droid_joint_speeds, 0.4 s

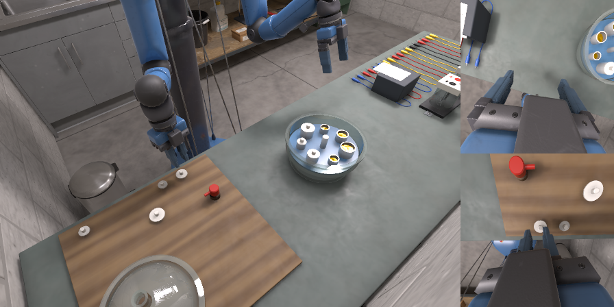R joints 32 -5 124 6 -110 -29, 372 -372 84, 17 0 -99, -1 -100 -1, 24. L joints -1 8 126 0 -111 1, 508 209 184, 39 0 -92, 0 -100 0, 94. Torso joints 747. Base. Camera 850 -601 663, -49 44 -75, 71 70 -5

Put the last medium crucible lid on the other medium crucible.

[0.05, -0.01, -0.04, 0.01, 0.05, -0.06, 0.74, 0.00, 0.00, 0.00, 0.00, 0.00, 0.00, 0.00, 0.000, 0.000, 0.000, 0.000]
